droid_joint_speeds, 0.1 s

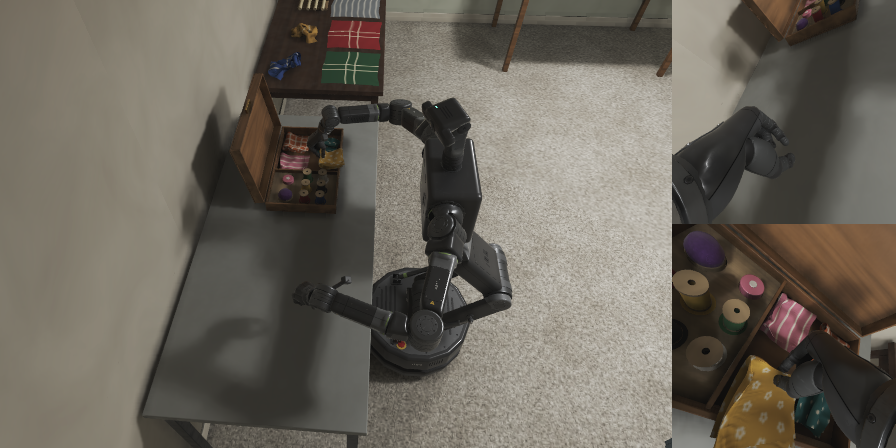R joints 47 62 -42 90 62 -76 23, 496 -416 871, -26 2 -97, 96 -6 -26, 0, tips 15 36 125, 17 50 125, 6 45 63, -10 43 56, -22 42 51. L joints 58 78 -57 100 102 -58 -33, 448 368 934, 0 0 -100, -67 74 0, 5, tips 15 -32 124, 16 -61 125, 7 -44 74, -9 -41 66, -21 -39 60. Torso joints 289. Base. Camera 281 1130 2336, 6 -62 -78, -100 -8 -2

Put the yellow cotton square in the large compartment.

[0.12, -0.24, -0.06, -0.37, -0.08, 0.03, -0.17, 1.00, 0.000, 0.000, 0.000, 0.000, 0.000, 0.000, 0.000, 0.000, 0.000, 0.000, 0.000, 0.000, 0.000, 0.000, 0.000, 0.00, 0.00, 0.00, 0.00, 0.00, 0.00, 0.00, 0.94, 0.000, 0.000, 0.000, 0.000, 0.000, 0.000, 0.000, 0.000, 0.000, 0.000, 0.000, 0.000, 0.000, 0.000, 0.000, 0.000, 0.000, 0.000, 0.00]
